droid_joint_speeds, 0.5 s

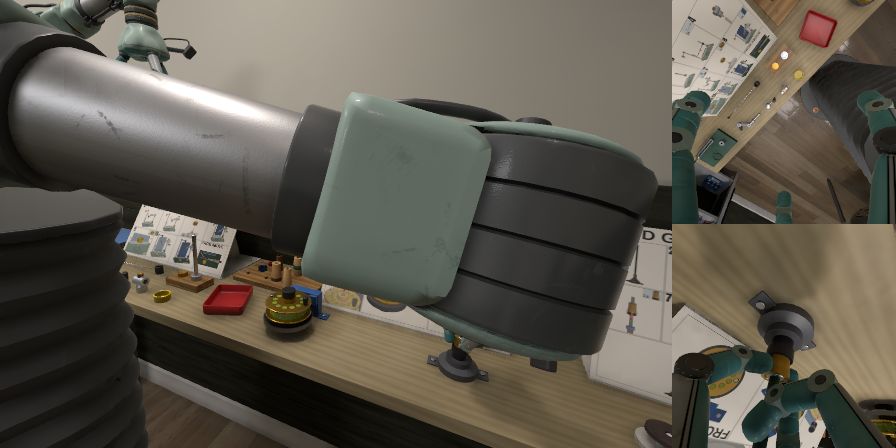R joints 70 56 -85 62 -89 64 29, 606 -415 60, 32 37 -87, -65 75 8, 23, tips 0 -20 135, -18 -10 95, -10 13 150. L joints 130 50 -90 108 -110 142 -80, 373 256 457, 0 0 -100, 0 -100 0, 142, tips 0 82 147, 71 -41 147, -71 -41 147. Torso joints 354. Base. Camera 102 -532 378, 75 62 -24, 65 -76 5

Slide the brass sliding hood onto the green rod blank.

[0.00, 0.00, 0.00, 0.01, 0.00, 0.00, 0.01, 0.77, 0.000, -0.024, 0.005, 0.000, 0.000, 0.000, -0.021, 0.000, 0.002, 0.00, 0.00, 0.00, 0.00, 0.00, 0.00, 0.00, 0.00, 0.000, 0.000, 0.000, 0.000, 0.000, 0.000, 0.000, 0.000, 0.000, 0.000, 0.000, 0.000, 0.000]
